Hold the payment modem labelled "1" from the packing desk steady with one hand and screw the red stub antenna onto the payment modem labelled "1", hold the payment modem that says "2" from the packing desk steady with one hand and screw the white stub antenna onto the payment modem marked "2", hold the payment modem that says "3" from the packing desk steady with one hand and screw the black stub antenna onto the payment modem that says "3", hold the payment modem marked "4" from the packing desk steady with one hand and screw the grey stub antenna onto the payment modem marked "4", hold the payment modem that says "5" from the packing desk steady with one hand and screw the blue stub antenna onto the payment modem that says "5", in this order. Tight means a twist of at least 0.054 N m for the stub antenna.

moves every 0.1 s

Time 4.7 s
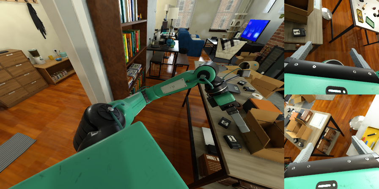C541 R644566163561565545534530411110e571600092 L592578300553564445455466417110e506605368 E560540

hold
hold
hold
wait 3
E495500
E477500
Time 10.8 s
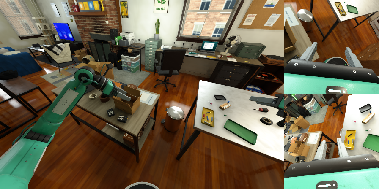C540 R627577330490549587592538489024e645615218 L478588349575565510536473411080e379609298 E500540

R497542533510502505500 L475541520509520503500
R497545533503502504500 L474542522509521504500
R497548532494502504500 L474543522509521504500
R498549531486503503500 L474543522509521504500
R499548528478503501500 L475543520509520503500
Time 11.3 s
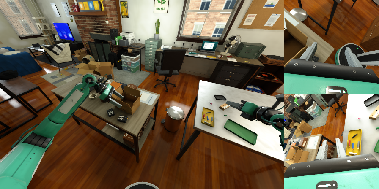C541 R626602348490550586588545484024e640623221 L465612360571570493500489401080e379612295 E500540

R499546524472503500500 L477542518508518503500
R500539517470503499500 L482538514506513503500
R501531511472503498500 L487533509504509502500e508506502
R503526508473503498500 L491530506503507501500
R503525508473502497500e498490553 L494531504503504501500
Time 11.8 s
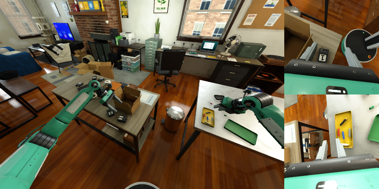C541 R626622357494586551587529461024e652603243 L456632367566573483477498403080e382615295 E500540

R502524508473502497500e486505557 L496532503502502501500
R499526507473502498500 L497534501
R499528506475502498500 L498536500
R499528505480502498500 L499534499
R498524503486501498500 L500528499
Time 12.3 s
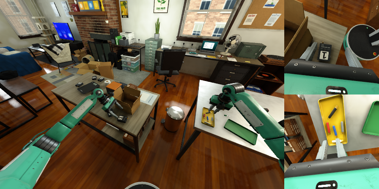C541 R626638361499600507586505450024e643606268 L455651368565574483475500403080e384620292 E500540

R499518500492501498500e493500515 L500520498
R500512499 L500512498
R500506499500500500500 L499506499
L499502499
hold
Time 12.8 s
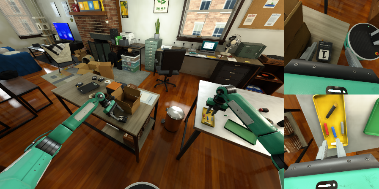C541 R626644362500600500586500449024e642606272 L455657368565574483475500403080e385621291 E500540

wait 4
R499498498 L499498499
hold
hold
L500499499
hold
R500499499500500500497
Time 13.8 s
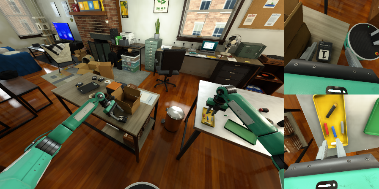C541 R626644362500600500586500449024e642606271 L455657368565574483475500403080e385621291 E500540

R499502501502500502500
R498506503503500505497
R498510505504500507497
R498511508505500509497
R498513509506499510497
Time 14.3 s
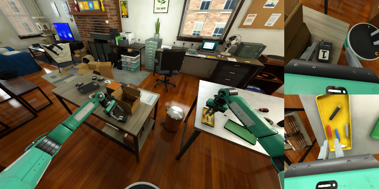C541 R625647364492600505586509449017e642608270 L455657368565574483475500403080e385621291 E500540

R498512509506499510497
R498512507506500509497
R498511506505500508497
R498510503503500505497
R499508502502500502500
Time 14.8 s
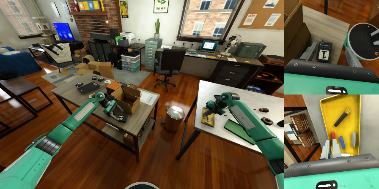C541 R624655368475596514583528452008e640612268 L455657368565574483475500403080e385621291 E500540

R499505500501500500497
R499503499
R501501498
R503501497
R505502495
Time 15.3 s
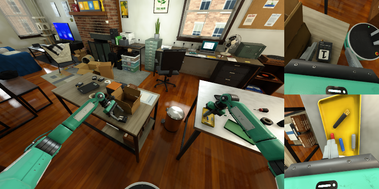C541 R625657368475596515583529452000e640613267 L455657368565574483475500403080e385621291 E500540

R506502495
R507502494
R507502494500500500500
R506502495
R504501496
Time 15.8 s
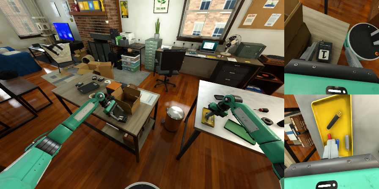C541 R629657366475596515583530452000e642612265 L455657368565574483475500403080e385621291 E500540

R502498497
R500495498
R498491498499500497500
R496488496497500495500
R495487495495500492500
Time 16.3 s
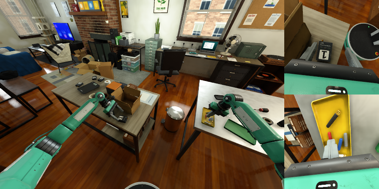C541 R629655365478597513584525451000e642610265 L455657368565574483475500403080e385621291 E500540

R494487495494500489524
R493488494494500488500
R493488494494500489500
R494490495495500491500
R495493496496500493500
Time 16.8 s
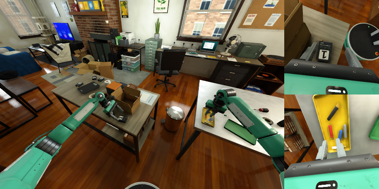C541 R626649363496600503586505450024e642607270 L455657368565574483475500403080e385621291 E500540

R497496497
R499497499499500499500
hold
hold
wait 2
R499500499
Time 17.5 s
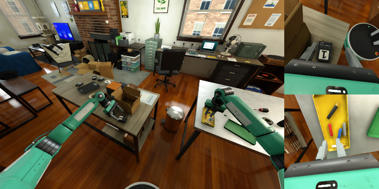C541 R625648362500600500587500450024e642607271 L455657368565574483475500403080e385621291 E500540

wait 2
R499499499
hold
R499499499500500500497
R500501500
R502506503
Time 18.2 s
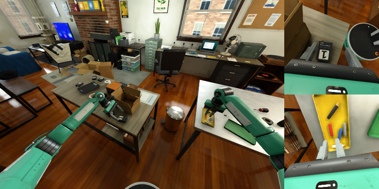C541 R625649363500600500587500450021e641607271 L455657368565574483475500403080e385621291 E500540

R504512506500500500497
R506516509
R505516508e491508507
R503514504
R501511501
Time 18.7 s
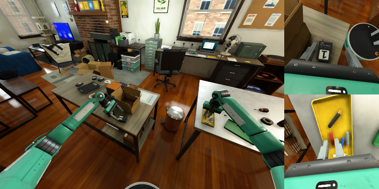C541 R627657366500600499587500450018e638610274 L455657368565574483475500403080e385621291 E500540

R501507499
R499504499
hold
hold
R499499499501500500497
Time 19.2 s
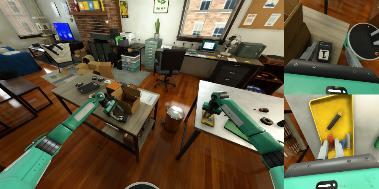C541 R628660366500600500587500450018e638611274 L455657368565574483475500403080e385621291 E500540

hold
R500499499500500500497
hold
R500499499500500500497
hold
